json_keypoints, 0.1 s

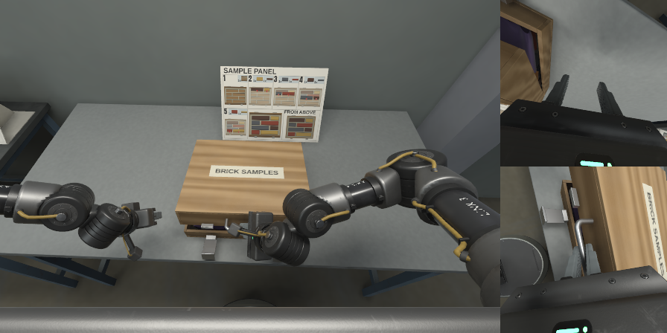R 365 16 138, 44 43 -79, 88 -4 47, 10. L 414 309 113, 48 -2 -88, -13 99 -9, 53. Base. Head 0 54. Camera 122 -1 782, 58 0 -81, 0 -100 0
{"right": {"points": [312.2, -35.4, 232.9, 351.7, 16.3, 131.0, 378.3, 15.2, 145.2]}, "left": {"points": [356.5, 310.7, 218.1, 409.0, 345.1, 109.4, 418.6, 272.6, 115.9]}, "base": [0.0, 0.0, 0.000], "head": [0.000, 0.949]}

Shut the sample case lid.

{"right": {"points": [305.4, -33.8, 216.0, 348.7, 17.4, 115.5, 373.2, 16.2, 129.4]}, "left": {"points": [356.9, 311.4, 217.7, 409.3, 345.8, 108.9, 418.9, 273.3, 115.5]}, "head": [0.002, 0.951]}
